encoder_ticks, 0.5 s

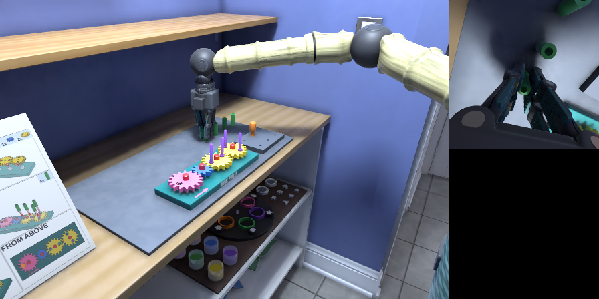R joints 102 37 71 74 102 81 -71, 913 -270 42, 0 0 -100, -96 -27 0, 11. Torso joints 564. Base. Camera 215 474 491, 57 -69 -45, -77 -64 0
3205,2470,2856,2888,3212,2973,1236,11,564,0,0,2048

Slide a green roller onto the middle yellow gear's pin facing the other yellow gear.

3221,2474,2858,2903,3217,2985,1248,0,564,0,0,2048
